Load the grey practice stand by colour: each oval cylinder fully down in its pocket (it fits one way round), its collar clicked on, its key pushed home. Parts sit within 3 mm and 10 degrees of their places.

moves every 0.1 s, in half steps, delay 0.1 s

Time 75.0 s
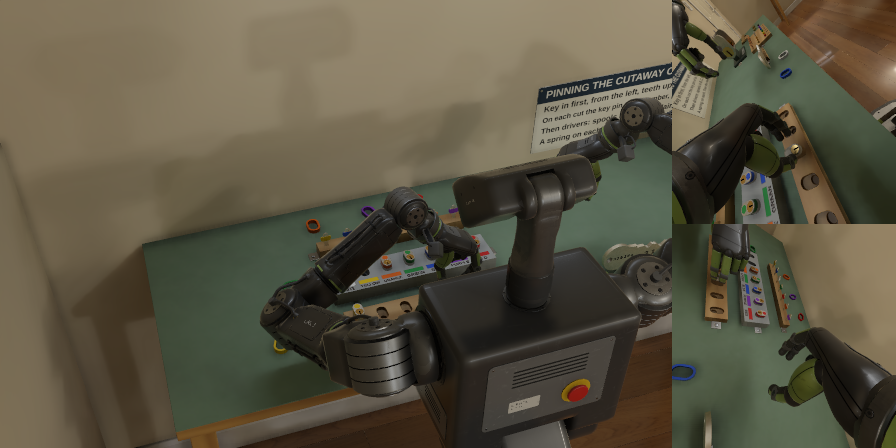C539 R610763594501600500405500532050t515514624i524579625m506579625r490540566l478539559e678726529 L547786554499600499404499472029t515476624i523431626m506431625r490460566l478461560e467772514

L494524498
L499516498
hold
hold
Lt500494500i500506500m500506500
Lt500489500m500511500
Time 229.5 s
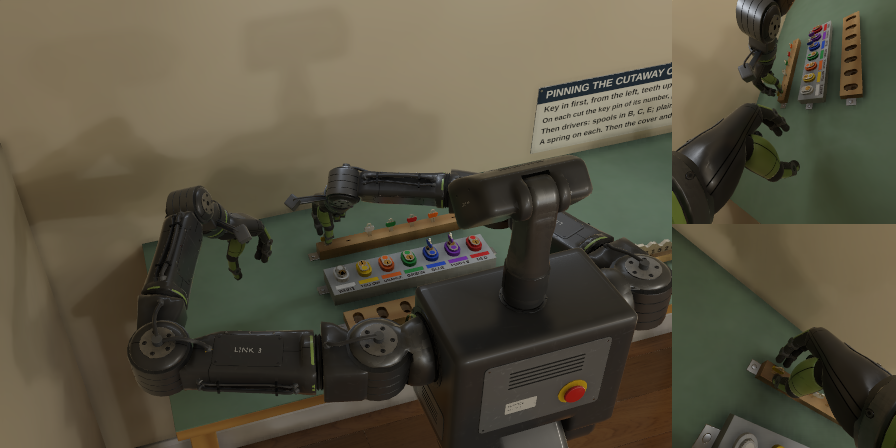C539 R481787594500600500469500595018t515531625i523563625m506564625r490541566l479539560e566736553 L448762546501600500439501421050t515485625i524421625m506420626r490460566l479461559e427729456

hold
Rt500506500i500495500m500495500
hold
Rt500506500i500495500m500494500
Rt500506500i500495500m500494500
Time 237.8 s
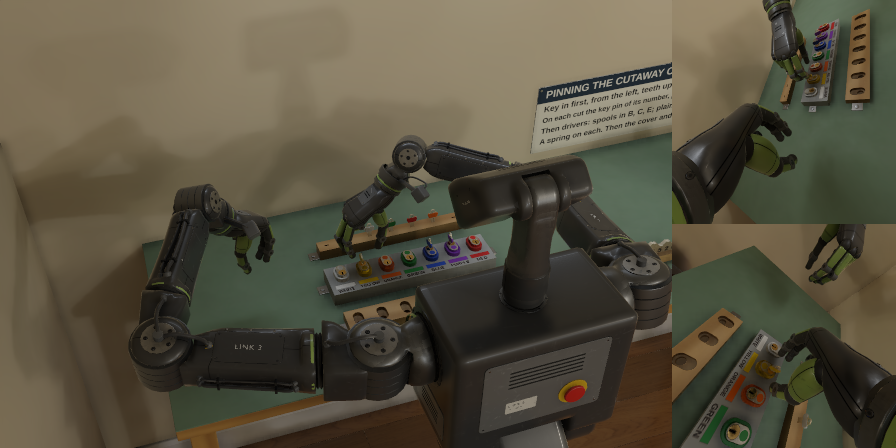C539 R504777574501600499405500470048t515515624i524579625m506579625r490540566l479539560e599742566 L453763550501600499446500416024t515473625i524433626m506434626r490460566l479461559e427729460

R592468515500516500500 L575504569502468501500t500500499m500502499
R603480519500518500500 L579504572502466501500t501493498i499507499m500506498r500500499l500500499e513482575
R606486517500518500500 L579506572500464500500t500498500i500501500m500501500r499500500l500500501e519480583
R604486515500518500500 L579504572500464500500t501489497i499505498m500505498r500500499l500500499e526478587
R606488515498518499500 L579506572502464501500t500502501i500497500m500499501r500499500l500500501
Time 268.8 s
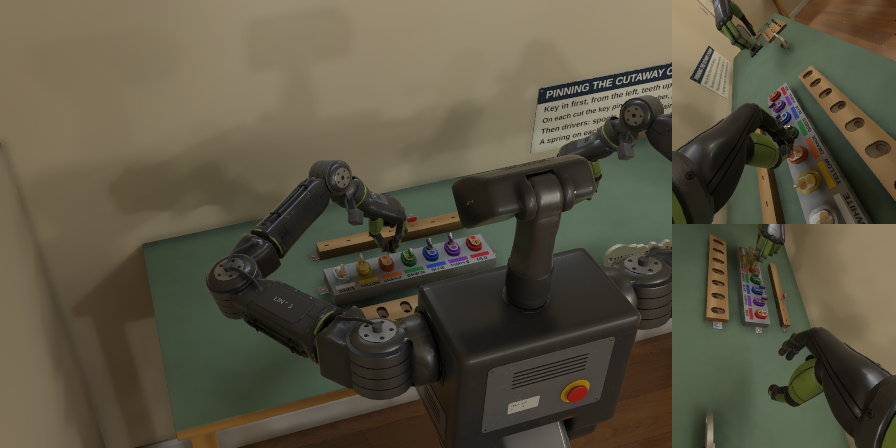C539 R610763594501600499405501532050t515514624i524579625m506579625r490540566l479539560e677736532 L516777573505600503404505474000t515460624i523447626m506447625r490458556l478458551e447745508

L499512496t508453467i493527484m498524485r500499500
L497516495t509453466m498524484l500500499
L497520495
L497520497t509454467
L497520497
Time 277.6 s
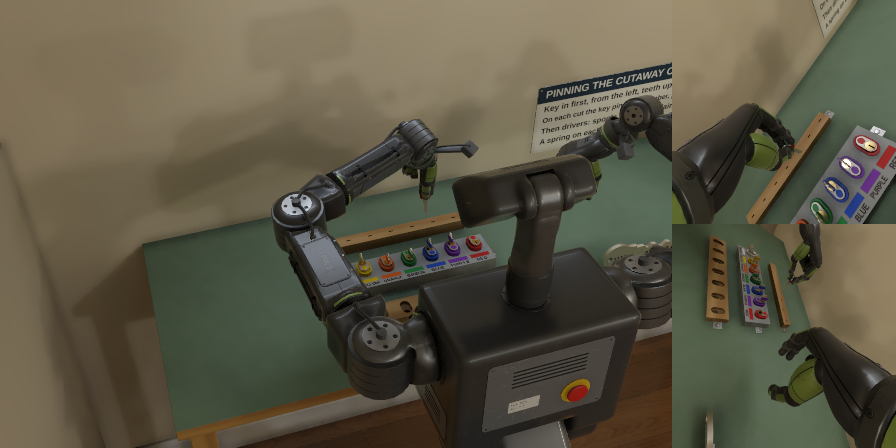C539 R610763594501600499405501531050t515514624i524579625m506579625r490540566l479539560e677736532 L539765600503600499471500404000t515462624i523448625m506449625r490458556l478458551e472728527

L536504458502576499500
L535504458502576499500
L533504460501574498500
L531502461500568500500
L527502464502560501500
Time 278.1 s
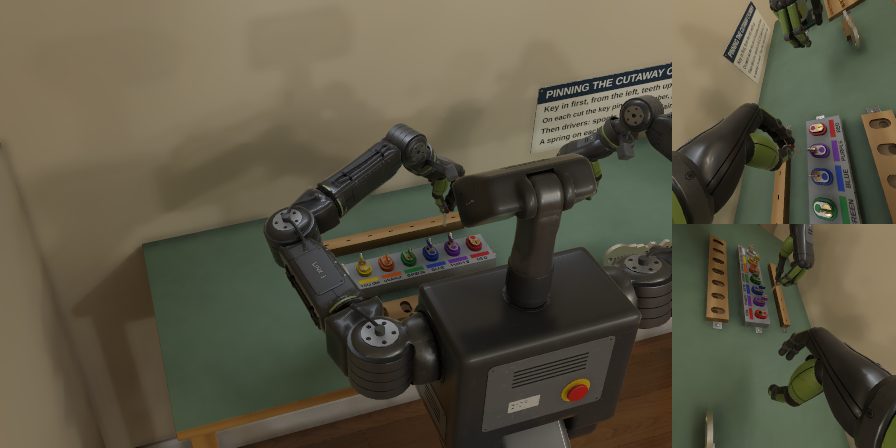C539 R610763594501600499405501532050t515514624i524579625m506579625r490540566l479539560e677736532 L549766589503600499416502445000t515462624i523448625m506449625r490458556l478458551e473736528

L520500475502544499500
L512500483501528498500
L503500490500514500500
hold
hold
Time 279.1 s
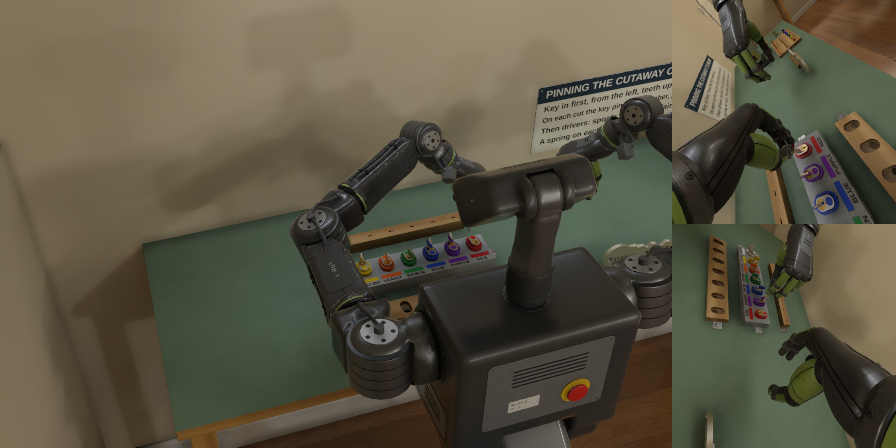C539 R610763594501600499405501531050t515514624i524579625m506579625r490540566l479539560e677736532 L562769588505600497403504474000t515462624i523448625m506449625r490458556l478458551e486738533

L504530499
L497528497
L497524497
L499516498
L499512498
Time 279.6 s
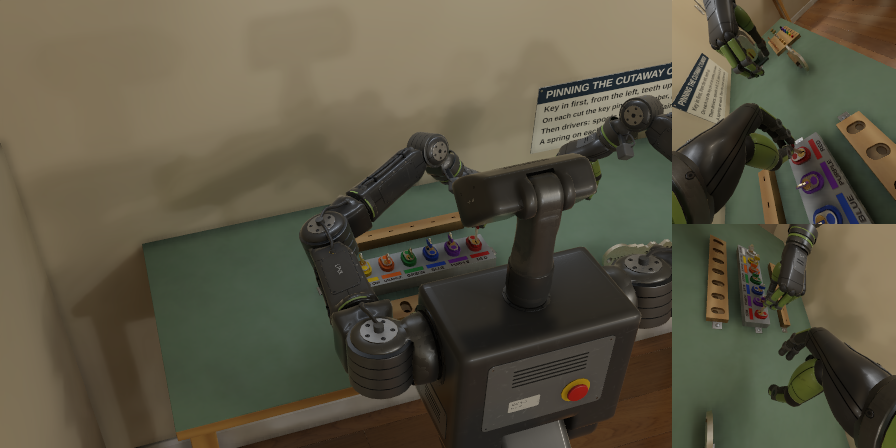C539 R610763594501600500405501531050t515514624i524579625m506579625r490540566l479539560e677736532 L564776589506600497404505474000t515462624i523448625m506449625r490458556l478458551e486742532

L499508498
hold
hold
L497508497498500499500t503470485i496516492m499514492r500500501l501500501
L497512495t507456471i494524487m498522486
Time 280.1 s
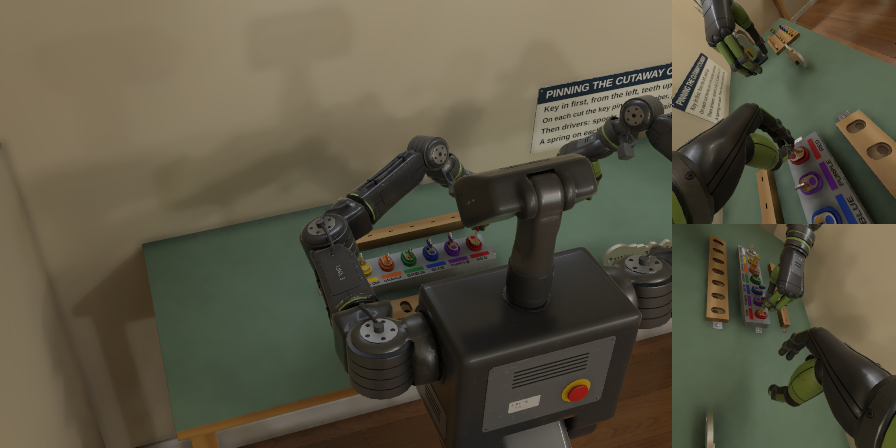C539 R610763594501600499405501532050t515514624i524579625m506579625r490540566l479539560e677736532 L564777589506600498404505474000t515461623i523448625m506449625r490458556l478458551e486743532

L499516496498500501500t508454468i493525485m498523484r500499500
L497520495t508454468i493526485m499524484
L497524497t508455468
L495526496l500500499
L495526496i493527484
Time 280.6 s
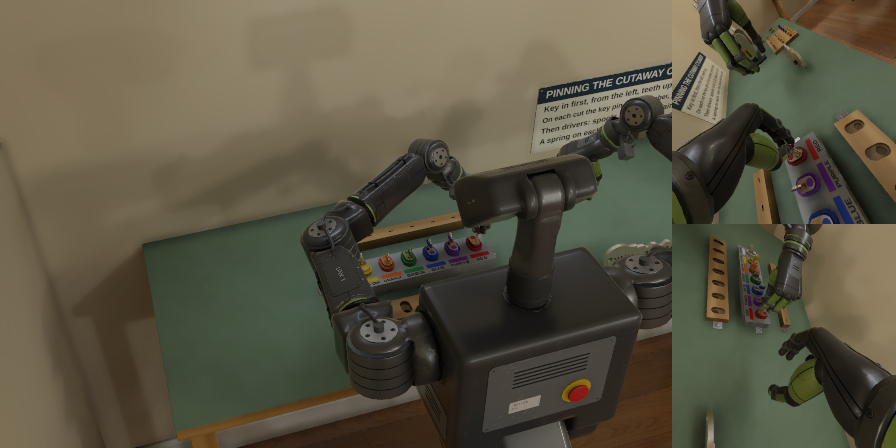C539 R610763594501600500405501532050t515514624i524579625m506579625r490540566l479539560e677736532 L564779588506600497404505474000t515460623i523448625m506449625r490457557l478458551e486745532

L495526496
L496526499
L496528499
L496532499i493526485m497525483
L496536499
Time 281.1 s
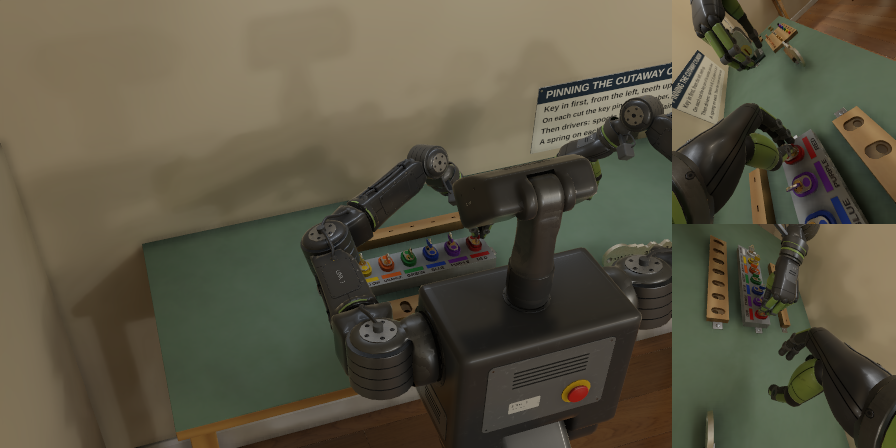C539 R610763594501600500405501531050t515514624i524579625m506579625r490540566l479539560e677736532 L564782588506600497404505474000t515460623i524448625m506449625r490457556l478458551e486747532

L496532499
L496530499
L496532499
hold
hold
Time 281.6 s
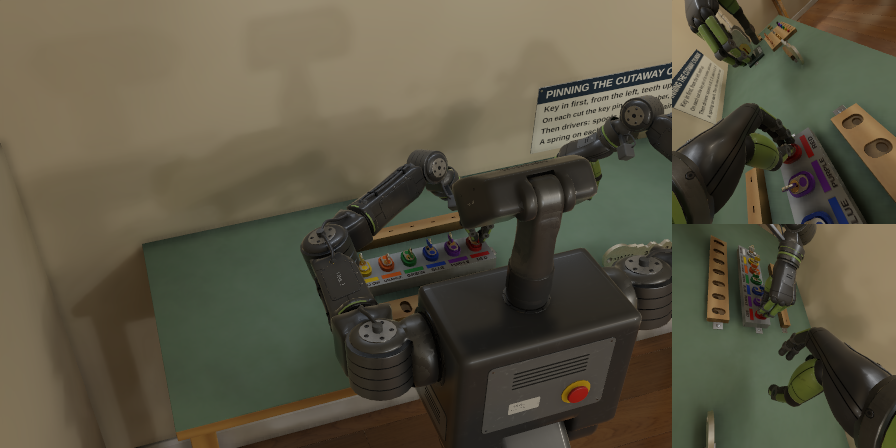C539 R610763593501600500405501531050t515514624i524579625m506579625r490540566l479539560e677736532 L564784588507600497404506474000t516460623i524449625m506449625r490457556l478458551e486748532

L496516499
L496504499t505464479i495520490m498519488e501494502
L496502501t501486495i498507497m499507496e499492502
Lt500501500i500499500m500499500
L496502499500500500500t500503500i500497500m500497500
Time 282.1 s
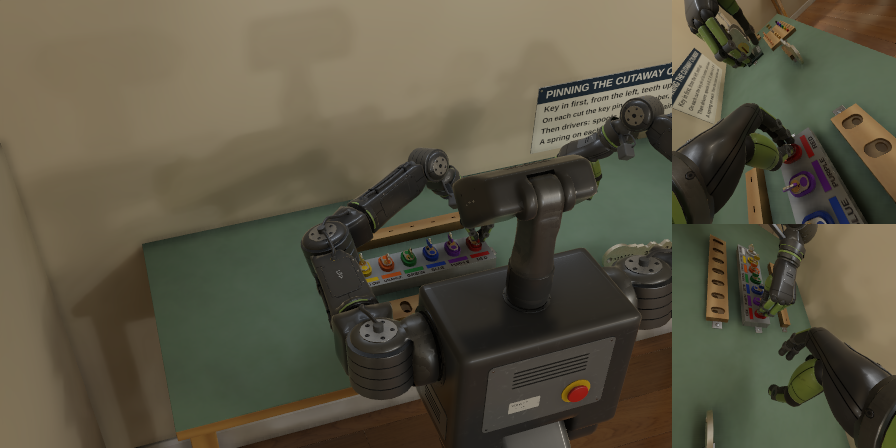C539 R610763594501600499405501532050t515514624i524579625m506579625r490540566l479539560e677736532 L564784588506600496403505474000t516461623i523447625m506448625r490457556l478458551e486746532

Lt500504500i500495500m500496500
Lt500509500i501489499m500489499r500502503l500502504
L499498498t499508501i500491500m500490500r500501503l500501503
Lt499504501i500495500m500494500r500502507l501502506
Lr500500504l501500503
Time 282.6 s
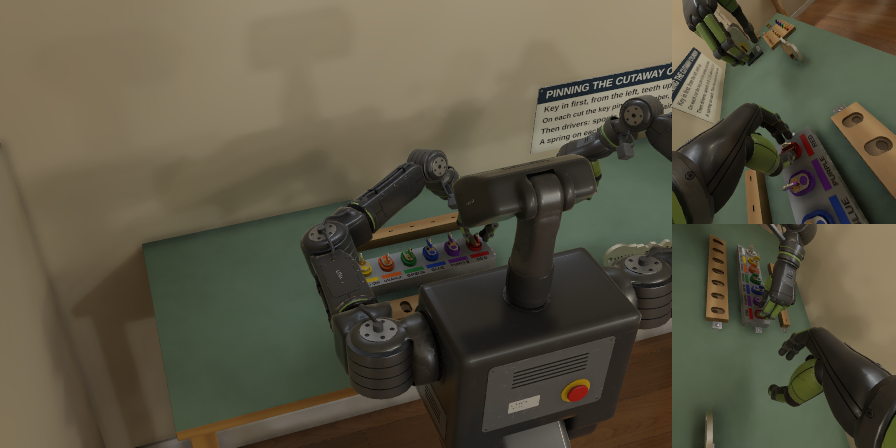C539 R610763594501600499405501531050t515514624i524579625m506579625r490540566l479539560e677736532 L564785588506600496403504474019t515470624i524437625m506437625r490459560l478460554e486747532

Lr500500504l500500503
Lr500500502l500500502
Lr500500502
hold
L497492497t500507500i500493500m500493500r500501501l501500501
L493468496501500504500t500516500i500484500m500484500r500501501
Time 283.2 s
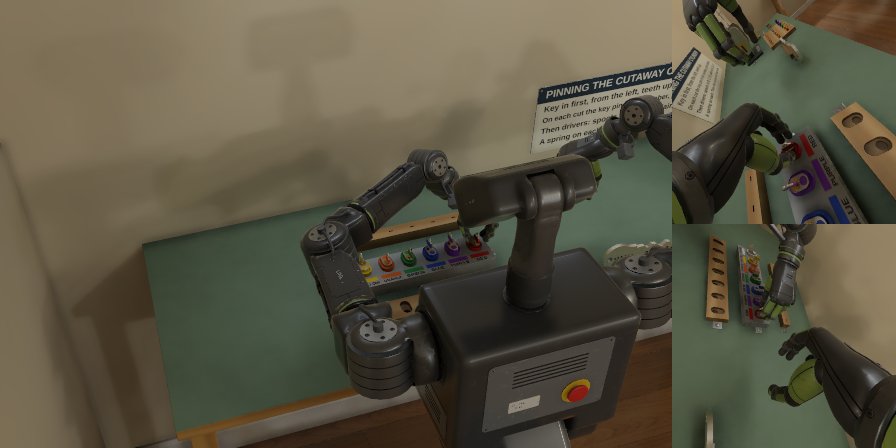C539 R610763594501600499405501532050t515514624i524579625m506579625r490540566l479539560e677736532 L563784588505600496403504474025t515473624i524433625m506433625r490459565l479461559e486746532

L486444492503498509500
L462440482504494507500l500500501
L435452474503490505500
L412468467501486502500e416480468
L403482462500484500500
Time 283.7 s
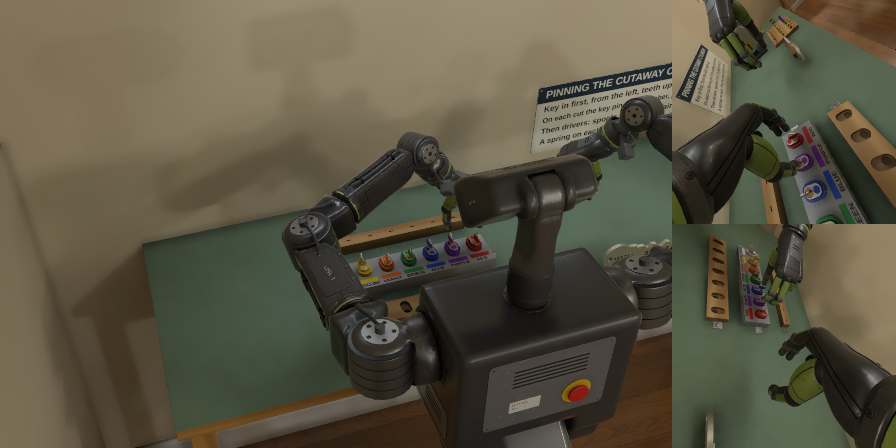C539 R610763594501600499405501532050t515514624i524579625m506579625r490540566l479539560e677736532 L551772583500600499405499467049t515486624i524421625m506421625r490460566l478461560e473739528

L399488459500484500500
L399488459500484500500
L399488459498484499500
L399488461498484499500
L399488461498484499500e434494434
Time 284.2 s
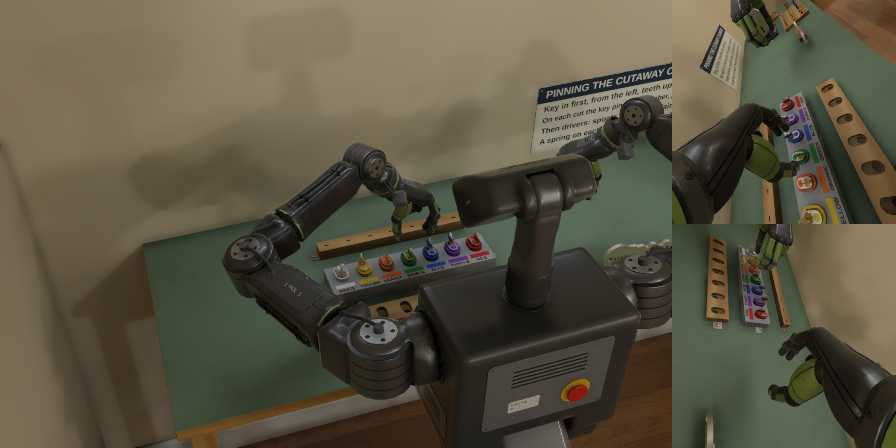C539 R610763594501600499405501532050t515514624i524579625m506579625r490540566l479539560e677736532 L523769573501600499412500453050t515486624i524421625m506421625r490460566l478461560e450740512

L399488461500484500500e437490427
L399488461500484500500
L401488462499484502500
L401490462498484501500
L399488459498484499500
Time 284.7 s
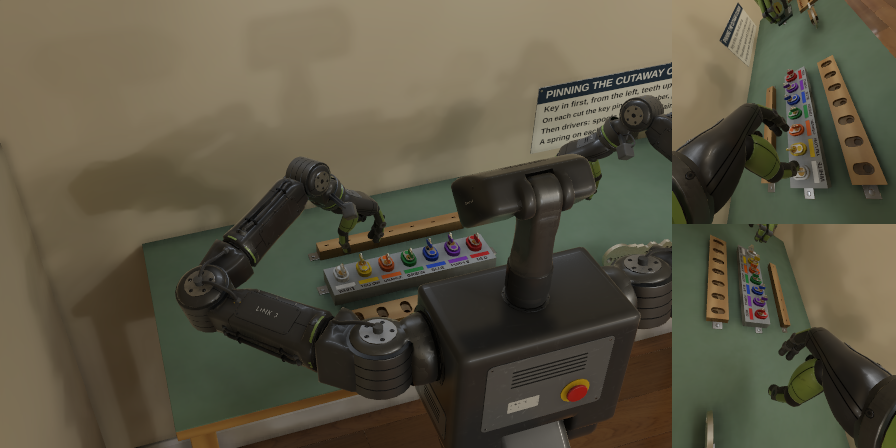C539 R610763594501600499405501531050t515514624i524579625m506579625r490540566l479539560e677736532 L496766563500600499420500440050t515486624i524421625m506421625r490460566l478461560e435738491

L399488459500484500500
L397488461500484500500
L399488461500484500500
L401488462500484500500e483488426
L401488462498484501500e489488434
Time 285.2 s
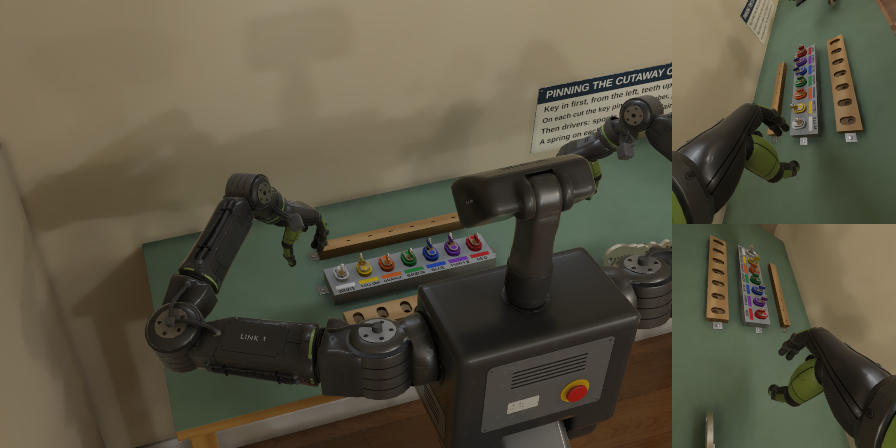C539 R610763594501600499405501532050t515514624i524579625m506579625r490540566l479539560e677736532 L469764553501600500430501429050t515486624i524421625m506421625r490460566l478461560e428737469

L405488463498484501500e493492441
L424490469500488500500e495492453
L444494477500492500500
L463494485499494502500
L474496490499496502500
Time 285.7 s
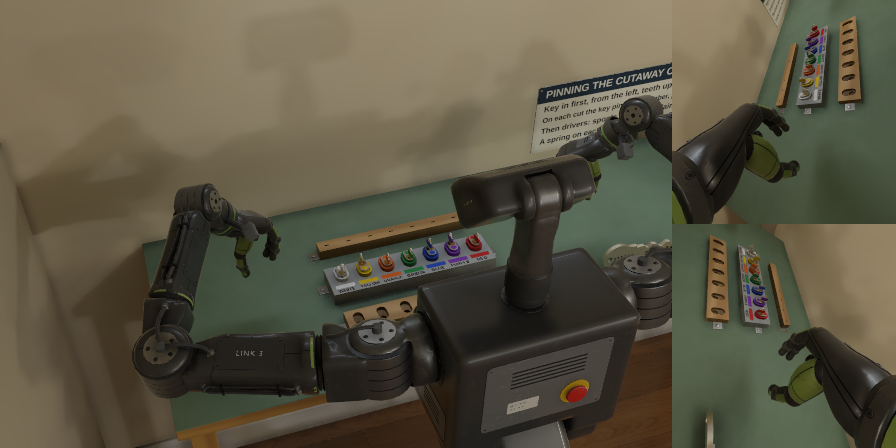C539 R610763594501600499405501531050t515514624i524579625m506579625r490540566l479539560e677736532 L450762546501600499438500422050t515486624i524421625m506421625r490460566l478461560e426735458

L485496493
L497498497500498500500
hold
hold
hold
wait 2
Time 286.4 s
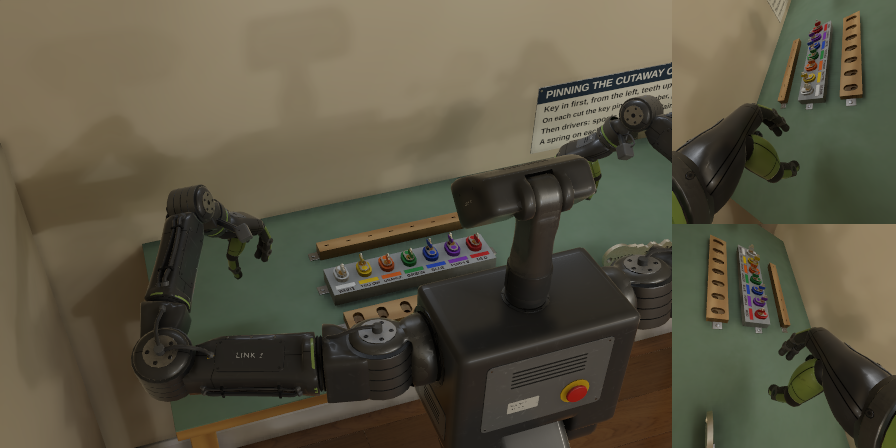C539 R610763594501600500405501532050t515514624i524579625m506579625r490540566l479539560e677736532 L448762545501600499439500421050t515486624i524421625m506421625r490460566l478461560e426735457

L502498499
hold
hold
hold
hold
hold
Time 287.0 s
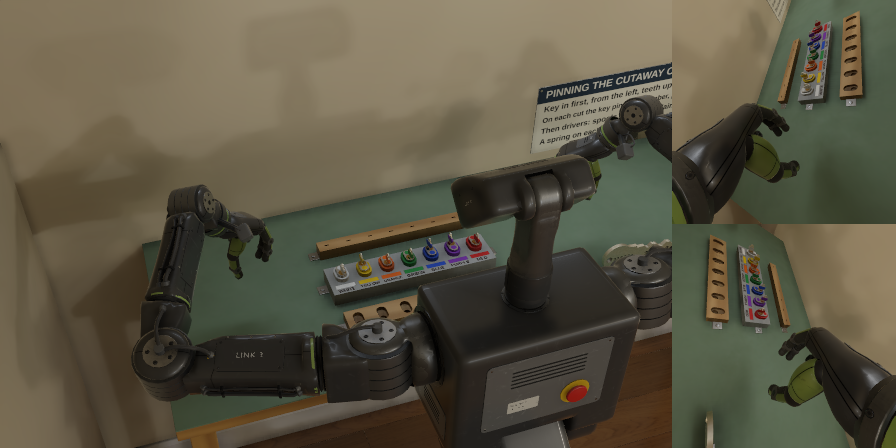C539 R610763594501600500405501532050t515514624i524579625m506579625r490540566l479539560e677736532 L449762545501600499439500421050t515486624i524421625m506421625r490460566l478461560e426735457

hold
hold
hold
hold
hold
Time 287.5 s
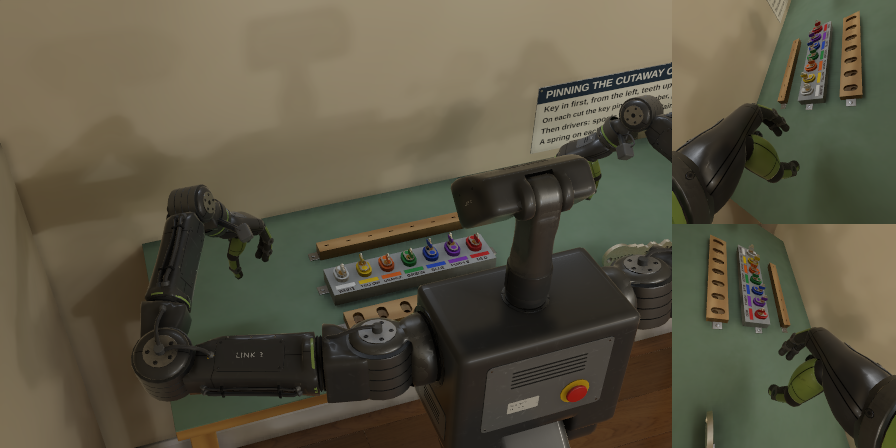C539 R610763594501600499405501532050t515514624i524579625m506579625r490540566l479539560e677736532 L449762545501600499439500421050t515486624i524421625m506421625r490460566l478461560e426735457

done
